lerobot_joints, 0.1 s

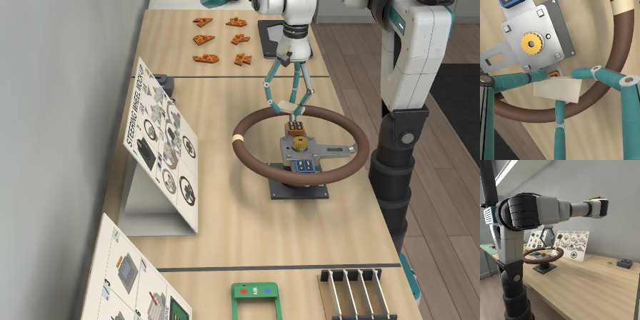R joints 93 24 -82 121 -84 97 -29, 316 12 190, 1 -1 -100, 59 -81 1, 45, tips 0 -27 198, 24 13 199, -28 16 200. Torso joints 382. Base. Camera 568 1324 957, -8 -81 -58, -100 8 2
{"j1.pos": 93.3, "j2.pos": 23.6, "j3.pos": -81.9, "j4.pos": 120.9, "j5.pos": -84.3, "j6.pos": 97.3, "j7.pos": -28.5, "grip.pos": 26, "thumb_x.pos": 0.0, "thumb_y.pos": -27.4, "thumb_z.pos": 198.5, "index_x.pos": 24.2, "index_y.pos": 12.5, "index_z.pos": 199.0, "middle_x.pos": -27.8, "middle_y.pos": 15.9, "middle_z.pos": 199.5, "t1.pos": 381.9, "forward.pos": 0.0, "left.pos": 0.0, "turn_left.pos": 0.0}

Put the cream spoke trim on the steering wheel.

{"j1.pos": 92.0, "j2.pos": 12.3, "j3.pos": -83.3, "j4.pos": 123.9, "j5.pos": -85.7, "j6.pos": 95.7, "j7.pos": -30.7, "grip.pos": 17, "thumb_x.pos": 0.0, "thumb_y.pos": -23.7, "thumb_z.pos": 198.0, "index_x.pos": 18.8, "index_y.pos": 11.5, "index_z.pos": 197.9, "middle_x.pos": -18.8, "middle_y.pos": 9.9, "middle_z.pos": 197.3, "t1.pos": 381.9, "forward.pos": 0.1, "left.pos": -0.1, "turn_left.pos": 0.0}
